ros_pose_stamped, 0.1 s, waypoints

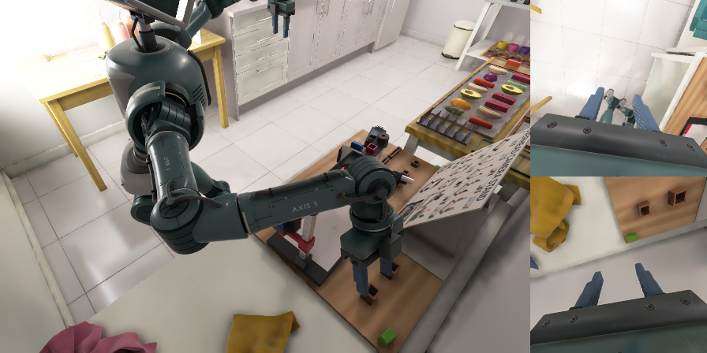R 400 -647 1027, 12 -36 -93, 92 40 -3, 58. L 498 386 1102, 1 0 -100, 47 -88 1, 50. Base. Camera 147 -840 1544, 16 68 -71, 97 -23 0
right_pose: {position: {x: 0.4003, y: -0.6470, z: 1.0268}, orientation: {x: 0.537, y: 0.821, z: -0.120, w: 0.151}}
right_gripper: {position: 0.0576}
left_pose: {position: {x: 0.4977, y: 0.3856, z: 1.1019}, orientation: {x: 0.971, y: 0.240, z: 0.007, w: 0.002}}
left_gripper: {position: 0.0502}
base: {forward: 0.0000, left: 0.0000, turn_left: 0.000}

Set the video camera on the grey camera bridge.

right_pose: {position: {x: 0.4412, y: -0.6653, z: 0.9252}, orientation: {x: 0.553, y: 0.796, z: -0.143, w: 0.197}}
left_pose: {position: {x: 0.4978, y: 0.3851, z: 1.1012}, orientation: {x: 0.969, y: 0.248, z: 0.008, w: 0.004}}
base: {forward: 0.0002, left: -0.0001, turn_left: -0.001}
